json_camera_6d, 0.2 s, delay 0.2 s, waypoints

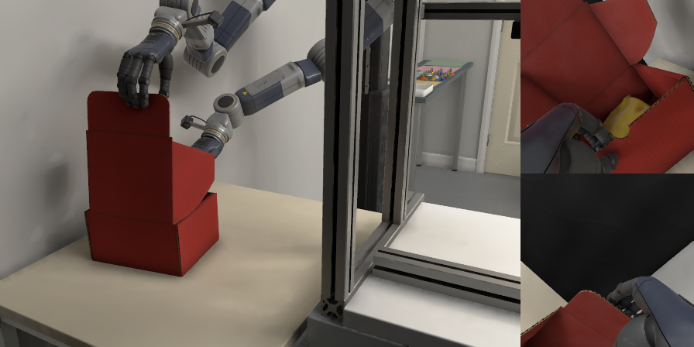R -209 -140 1015, -6 99 12, -36 9 -93, 55, tips 15 12 124, 21 82 125, 4 82 125, -12 83 122, -27 84 109. L -166 48 1198, -12 99 3, 45 2 89, 0, tips 16 -42 123, 22 -55 125, 5 -55 124, -12 -53 122, -28 -59 109. Base. Camera 549, -3 -94 -34
{"right": {"position": [-0.209, -0.140, 1.015], "rotation": [0.933, 0.098, -0.347, -0.355, 0.087, -0.931], "gripper": 0.055, "thumb": [0.015, 0.012, 0.124], "index": [0.021, 0.082, 0.125], "middle": [0.004, 0.082, 0.125], "ring": [-0.012, 0.083, 0.122], "little": [-0.027, 0.084, 0.109]}, "left": {"position": [-0.166, 0.048, 1.198], "rotation": [-0.887, -0.127, 0.445, 0.446, 0.025, 0.895], "gripper": 0.000, "thumb": [0.016, -0.042, 0.123], "index": [0.022, -0.055, 0.125], "middle": [0.005, -0.055, 0.124], "ring": [-0.012, -0.053, 0.122], "little": [-0.028, -0.059, 0.109]}, "base": [0.000, 0.000, 0.000]}

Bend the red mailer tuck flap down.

{"right": {"position": [-0.200, -0.141, 1.039], "rotation": [0.936, 0.095, -0.339, -0.348, 0.097, -0.933], "gripper": 0.055, "thumb": [0.015, 0.013, 0.124], "index": [0.021, 0.081, 0.125], "middle": [0.004, 0.081, 0.125], "ring": [-0.012, 0.083, 0.122], "little": [-0.027, 0.083, 0.109]}, "left": {"position": [-0.166, 0.048, 1.198], "rotation": [-0.887, -0.127, 0.445, 0.445, 0.026, 0.895], "gripper": 0.000, "thumb": [0.018, -0.063, 0.113], "index": [0.020, -0.038, 0.117], "middle": [0.004, -0.052, 0.123], "ring": [-0.012, -0.050, 0.121], "little": [-0.028, -0.059, 0.109]}, "base": [0.000, 0.000, 0.000]}
